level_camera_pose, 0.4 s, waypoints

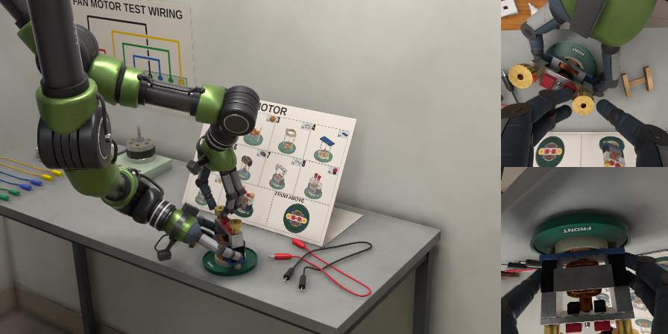R -80 809 1485, 73 59 34, -42 0 91, 83, tips 0 -51 145, 12 49 147, -12 49 146. L -90 736 1521, 1 100 -1, -74 1 67, 28, tips 0 23 145, 12 -22 147, -12 -22 147. Base. Camera 855, -1 39 92, 100 4 0
R480702621573559534458500591083t500500500i500500500m500500500 L478684630501600499426501567028t500500500i500500500m500500500 B500500500

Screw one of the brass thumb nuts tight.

R480702621573559534458500591068t500530496i500476498m500475498 L477683630500600499407499464028t500499500i500501500
